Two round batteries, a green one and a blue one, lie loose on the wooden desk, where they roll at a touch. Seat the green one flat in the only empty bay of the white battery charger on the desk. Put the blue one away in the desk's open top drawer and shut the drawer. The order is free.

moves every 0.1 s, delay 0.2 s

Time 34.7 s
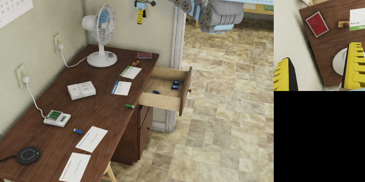C536 R510707741500600500471500404092e544638696

hold
R498502496
R494505490500500501495
R488510479
R482514469500500502495
R476517462501500503500
R474518460501500503495
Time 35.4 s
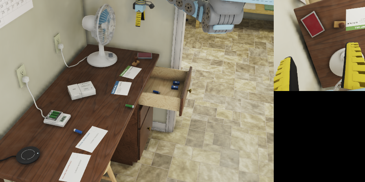C536 R505711732499600500471500404083e545643691

R474519458500500503500
R475519458500500503495
R481515468
R489508483500500502500
R495503494
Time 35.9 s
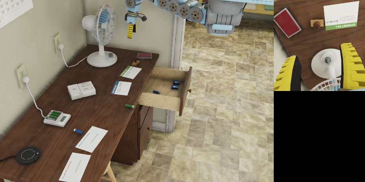C536 R491721711494600502472500404073e542653678

R496503494e500491499
R495503493
R498502495
R495503492500500501500
R493502493501499501500
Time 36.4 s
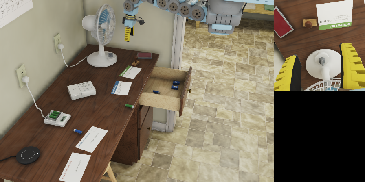C536 R489723707493600502471500404073e542651676

R493502494
R496503494
R498503494500501501500
R497502494
R496502493
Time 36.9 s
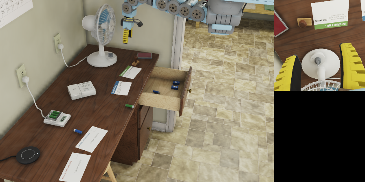C536 R487724704492600503472500404073e541652674

R495505490500500501495e482555467
R491508484e468578447
R492509475500503502500e463575438
R494513472499506501495e463563434
R496526459497507500500e460560426
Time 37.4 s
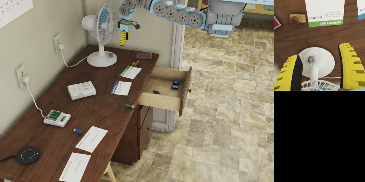C536 R479724700489599505477502403069e535662667

R493534445497507500494e459554417
R489539435e460548413
R488541427497505498495e464542412
R489538427e473533417
R490529436500502498495e482521431
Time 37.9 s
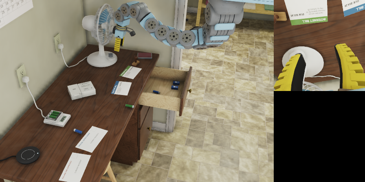C536 R472734680486599503472499404055e520681638

R492520449501500498500e488514446
R495517451500500498495e493512451
R500516450500500497500e496510452
R503517449499500496495e499511452
R506516449499500496500e501509455
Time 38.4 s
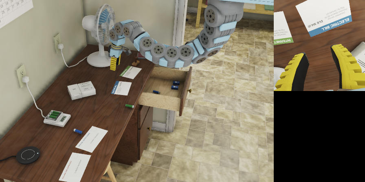C536 R469746649490599503471500404047e514690606

R510515451499500496496e504507456
R514515451498500495500e506508458
R517513452498500494496e506509459
R519512454499500493500
R521512453498500493496
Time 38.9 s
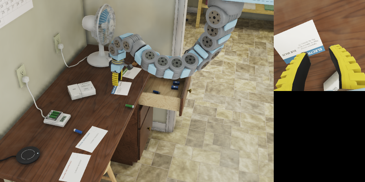C536 R475754621498600500471499404037e516695581

R522511457498500494500
R521510460498500494500e513509470
R516508467499500495500
R511505477499500496500
R507502487499500497500
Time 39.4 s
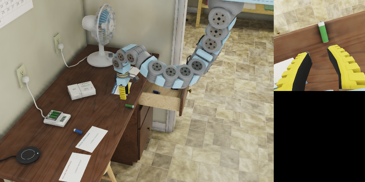C536 R486760598508600498471500404034e523699563

R502500495500500499497
hold
hold
hold
hold
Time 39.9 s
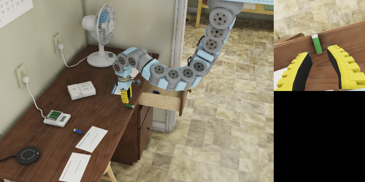C536 R488761595510599497471500404032e525699560

R502506500
R504511500
R506515500e504514502
R505516500e505517502
R504515500e505515502
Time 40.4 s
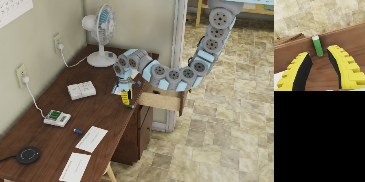C536 R489765595510599497471500404032e526702561

R502513499e504512502
R500512499
R500510500
R500505501
R499501501500500500500
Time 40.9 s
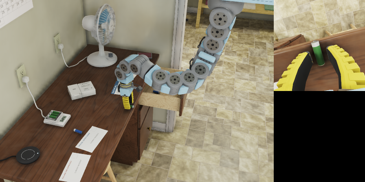C536 R490772595511599497471500404032e528708562

R499500500500500500476
hold
hold
hold
R500500501500500500497
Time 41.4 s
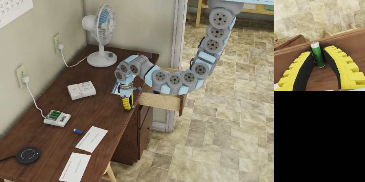C536 R490773595511599497471500404012e528708562

hold
R500500500500500500497
R500500500500500500505
R500501500500500500508
hold
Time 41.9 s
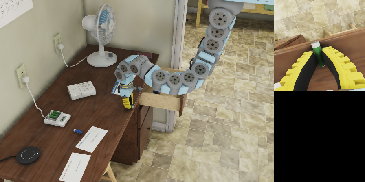C536 R490773595511599497471500404011e528708562

R500500500500500500505
hold
hold
R500498500
R500491500e500491500
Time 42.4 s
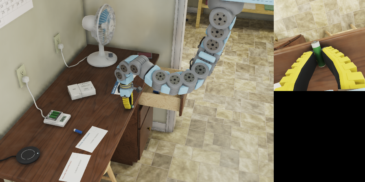C536 R490773595511599497471500404011e528708562

R500483500e500483500
R499477500e500479500
R500476500e500478500
R500478500e500477500
R501483499e501480500
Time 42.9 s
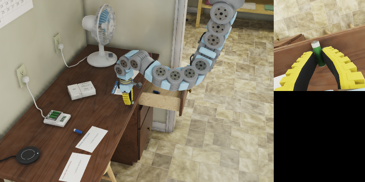C536 R490763595510599497471500404011e528699562

R501491500e500487501
Re500496501
hold
hold
hold
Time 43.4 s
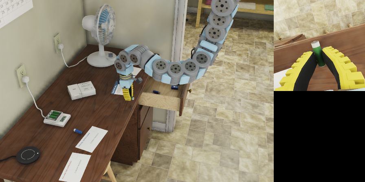C536 R490758595511599497471500404011e528694562

R491499501
R480499502
R466498503
R458498503
R455496504499499501500
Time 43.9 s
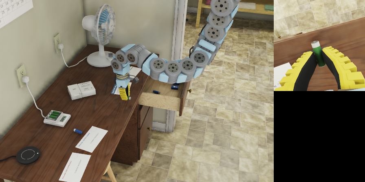C536 R482758596512599497471501404011e522693567

R456497503499498502500
R462498498498491502500
R469498491497481502500
R478498484496472502500e486493511
R486499478495464502500
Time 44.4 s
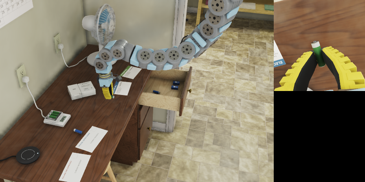C536 R460757596512599498486500401011e508688584

R491500475495460502500
R495501475495460502500e499496493
R497500474495460502500e499496492
R497499475495460502500e498497491
R497499477496460501500e497495493
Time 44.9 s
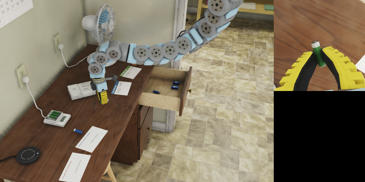C536 R456757582510599497556492417011e505685583

R497500475496460501500e494489502
R497500476496460502500
R497500476495460502500
R497500475495460501500
R496499476495460501500
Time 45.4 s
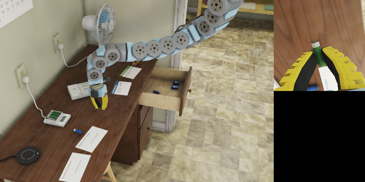C536 R454757569510599498598490481011e501679584

R497499475495460502500e488487494
R497500475495460502500e490489490
R497500475496460502500e489489487
R496499476496460502500e491491485
R498500476496461501500
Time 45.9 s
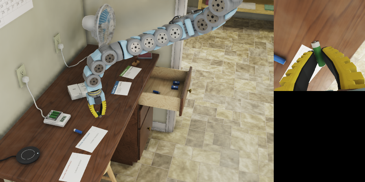C536 R452757556509600497583494555011e494671580

R497500478497462501500
R497499481497468501500
R499500486498478501500e495493489
R499500492499487501500e497494493
R499500497499494501500
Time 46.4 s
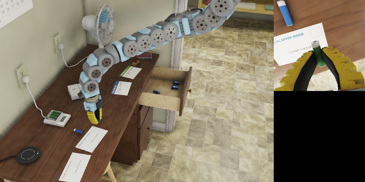C536 R451758545510599497535499594011e490668571

R500500500
hold
hold
hold
B501500500
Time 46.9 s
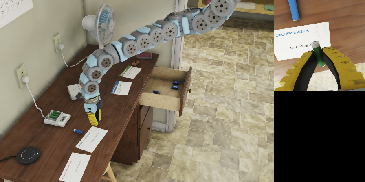C536 R450757544509600497530500595011e489667571

B507500500
B518500500
B531500500
B543500500
B552500500
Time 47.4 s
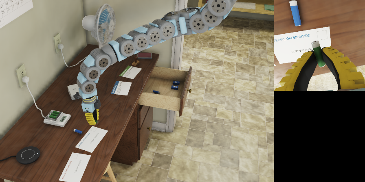C536 R444758546509600497530500595011e482667573

B559500500
B562500500
B562500500
B559500500
B553500500
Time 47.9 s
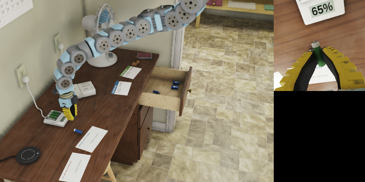C536 R413757555509600497530500595011e452667582

B545500500
B535500500
B523500500
B510500500
hold
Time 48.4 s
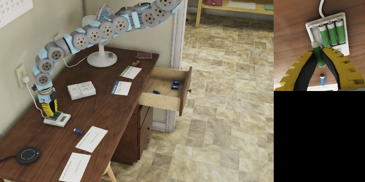C536 R390757562509600497530500595011e430667589

hold
hold
hold
hold
R498508501
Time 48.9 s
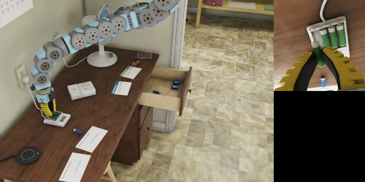C536 R391757562509600497530500595011e430667589

R497516501
R498516500
R499513500
R499509501501500502500
R499507500502500504500
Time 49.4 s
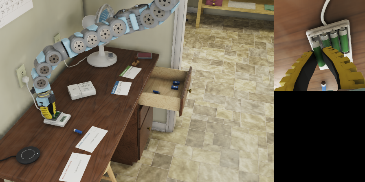C536 R389764562509600497530500595011e429673587

R498504500502500506500
R499502500502500507510
R500500501501500505500
R500500501
hold
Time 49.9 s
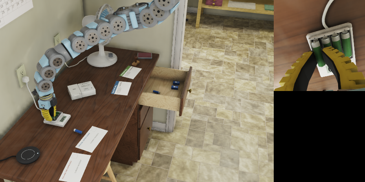C536 R389766562500600501530500595019e430669586

R500500500
R500497500
R500494500
R500492500
R500492500
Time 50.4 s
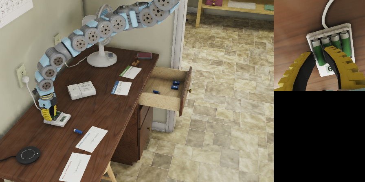C536 R389764562500600500530500595020e430668587

R500495500
hold
hold
R500500500500500500480
hold
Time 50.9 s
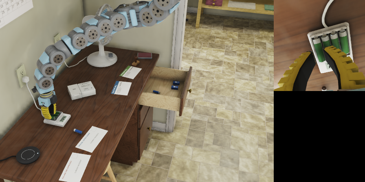C536 R389762562500600500530500595020e430666588

hold
hold
hold
hold
R500504500503500499500
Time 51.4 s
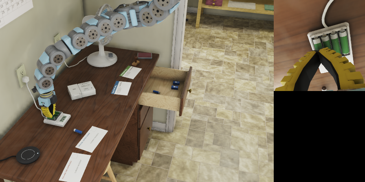C536 R389762562500600500530500595000e430666588

R500508501505500498500
R501510500
R502510501
R502511501
R504512501
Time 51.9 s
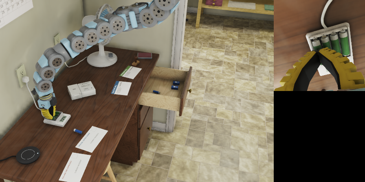C536 R389765563502600504530495595000e430669584

R504513501
R505514502
R505513502
R505513502500500500500
hold
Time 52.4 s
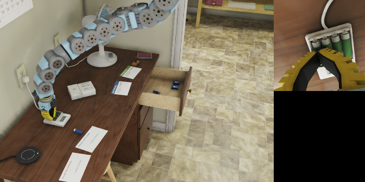C536 R389767562501600505530495595000e430671584

R505512502
R505511502
R503505502
R501498501500500500510e500501501
R500488501499500500500e500492505
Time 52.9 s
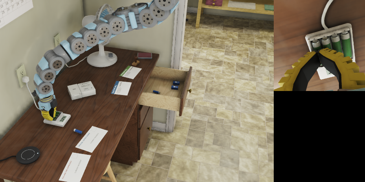C536 R389767562501600505530495595000e430670584

R499478500498500500525e501483508
R500473499497500501500e503478511
R503477498497501501500e505483511
R503487499e506497507
R501496499499500500500e505509505
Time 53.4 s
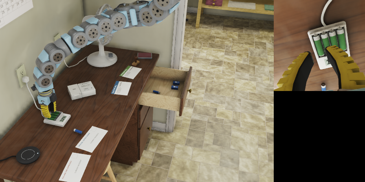C536 R390757562500600502530498595028e431662588

R500500499e506513502
Re506514500
Re507514499
Re506512498
Re506513496
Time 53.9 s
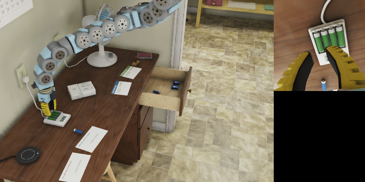C536 R390755562500600501530499595028e435668589

Re506512495
Re508511495
Re508512493
R499499500e507512491
Re507512490
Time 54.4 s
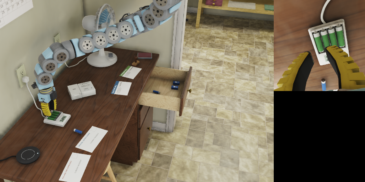C536 R390755562500600501530499595028e439675586

R500500500500500500500e506510491
R500501501e506511490
Re506510490
Re505509489
Re504509489
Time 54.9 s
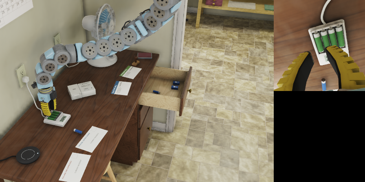C536 R390755562500600500530500595028e443681581

Re504509490
Re503508491
Re502507492
Re502507493
R500500500e502508493
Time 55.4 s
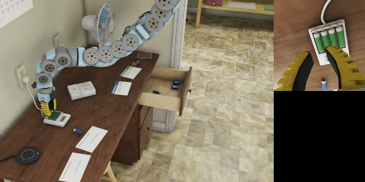C536 R390755562500600500530500595028e445685576

Re501507494
hold
Re499506496
hold
hold
